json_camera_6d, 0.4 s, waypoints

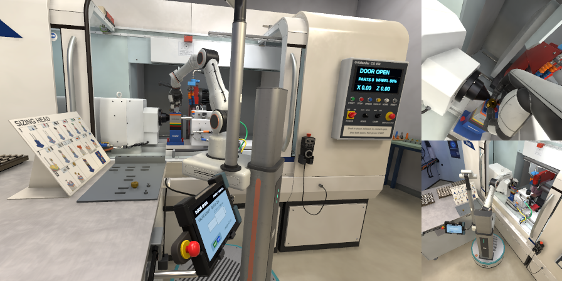R -310 -228 1618, -9 97 22, -17 -23 96, 11, tips 22 42 155, 25 86 157, 9 63 99, -14 59 88, -30 58 79. Base. Camera 1273, 4 -98 -20
{"arm": {"position": [-0.310, -0.228, 1.618], "rotation": [-0.981, -0.049, -0.187, -0.171, -0.234, 0.957], "gripper": 0.011, "thumb": [0.022, 0.042, 0.155], "index": [0.025, 0.086, 0.157], "middle": [0.009, 0.063, 0.099], "ring": [-0.014, 0.059, 0.088], "little": [-0.030, 0.058, 0.079]}, "base": [0.000, 0.000, 0.000]}

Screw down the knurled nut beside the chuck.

{"arm": {"position": [-0.310, -0.228, 1.617], "rotation": [-0.981, -0.048, -0.187, -0.171, -0.233, 0.957], "gripper": 0.013, "thumb": [0.011, 0.042, 0.154], "index": [0.038, 0.086, 0.157], "middle": [0.009, 0.063, 0.099], "ring": [-0.014, 0.059, 0.088], "little": [-0.030, 0.058, 0.079]}, "base": [0.000, 0.000, 0.000]}
